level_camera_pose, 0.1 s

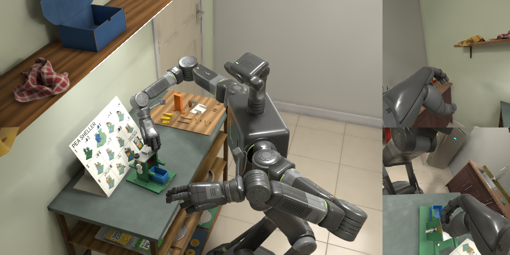R -209 1217 1506, 0 100 0, 42 0 -91, 16, tips 8 31 124, 24 60 125, 6 65 125, -10 43 56, -22 41 51. L -60 874 849, -67 65 35, 73 50 47, 61, tips 15 -8 124, 24 -85 125, 6 -85 125, -10 -40 66, -21 -39 59. Base. Camera 1382, -2 59 80, 100 3 0
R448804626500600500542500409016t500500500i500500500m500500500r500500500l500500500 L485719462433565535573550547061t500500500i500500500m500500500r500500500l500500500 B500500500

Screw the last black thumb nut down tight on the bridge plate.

R447804626500600500541500409001t514519495i498492497m499489496l501499501 L485719462433565535573550547062
